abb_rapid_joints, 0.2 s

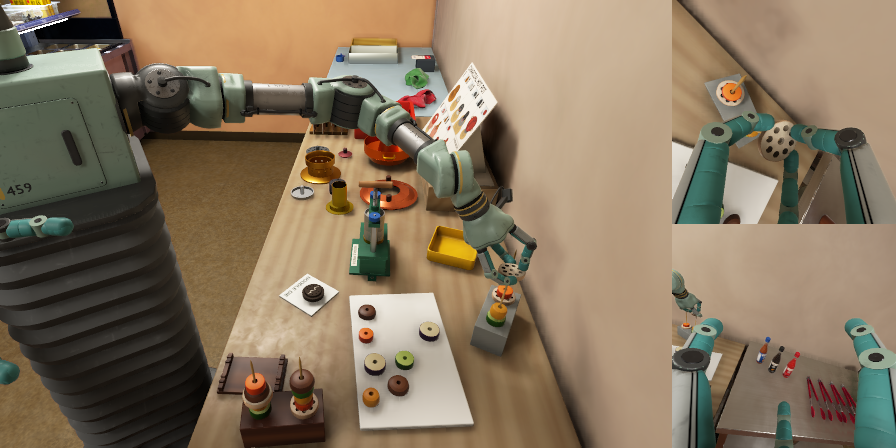R joints 46 20 -23 136 70 -83 140, 500 -6 506, 63 77 -7, 76 -63 -14, 142, tips 0 -82 147, 71 41 147, -71 41 147. L joints 48 81 -59 77 72 -59 -112, 488 728 208, 44 42 -79, 57 55 61, 31, tips 0 17 142, 26 -5 144, -27 -5 143. Torso joints 479. Base. Camera 886 129 764, -73 38 -57, 47 88 -2
T_ROB_R: MoveAbsJ [46.5,19.8,-23.0,135.6,70.1,-83.1,140.0], vmax, fine, tool0;
T_ROB_R: g_MoveTo 142.1;
T_ROB_R: Set_thumb [0.0,-81.8,146.7];
T_ROB_R: Set_index [70.7,40.8,146.7];
T_ROB_R: Set_middle [-70.7,40.8,146.7];
T_ROB_L: MoveAbsJ [47.7,80.6,-59.3,76.7,72.4,-58.8,-111.9], vmax, fine, tool0;
T_ROB_L: g_MoveTo 31.5;
T_ROB_L: Set_thumb [0.0,17.1,141.9];
T_ROB_L: Set_index [26.3,-5.4,143.5];
T_ROB_L: Set_middle [-26.8,-5.0,143.4];
Set_torso [479.3];
Set_base [0.0,0.0,0.0];

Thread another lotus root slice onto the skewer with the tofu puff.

T_ROB_R: MoveAbsJ [46.5,19.7,-23.0,135.5,70.1,-83.1,140.0], vmax, fine, tool0;
T_ROB_L: MoveAbsJ [47.5,80.3,-59.5,76.3,72.4,-58.6,-112.1], vmax, fine, tool0;
T_ROB_L: g_MoveTo 16.0;
T_ROB_L: Set_thumb [0.0,13.1,139.9];
T_ROB_L: Set_index [5.3,-3.4,136.5];
T_ROB_L: Set_middle [-5.8,-3.0,136.4];
Set_base [0.0,0.2,0.0];
